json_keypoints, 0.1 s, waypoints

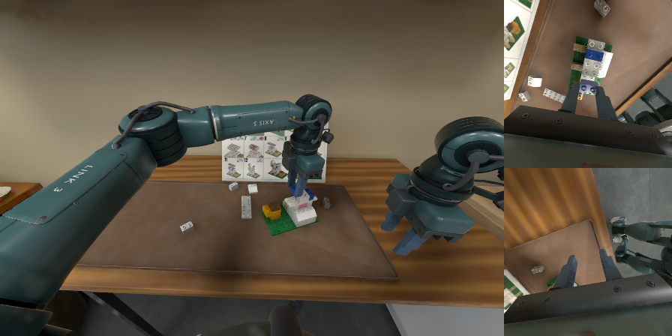R 360 -242 132, 0 -1 -100, -100 0 0, 42. L 485 -49 129, 0 2 -100, -89 -46 -1, 30. Base. Camera 116 14 442, 81 13 -57, 16 -99 0
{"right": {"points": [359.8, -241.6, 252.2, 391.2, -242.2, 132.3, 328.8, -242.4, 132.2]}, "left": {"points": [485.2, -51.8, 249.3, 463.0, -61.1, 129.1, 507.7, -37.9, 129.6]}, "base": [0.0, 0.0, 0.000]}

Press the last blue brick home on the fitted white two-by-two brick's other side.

{"right": {"points": [360.0, -240.8, 252.8, 390.8, -241.6, 132.7, 328.4, -242.5, 132.9]}, "left": {"points": [486.4, -52.9, 248.3, 477.9, -55.4, 128.2, 495.6, -46.2, 128.4]}, "base": [-0.1, -0.1, 0.000]}
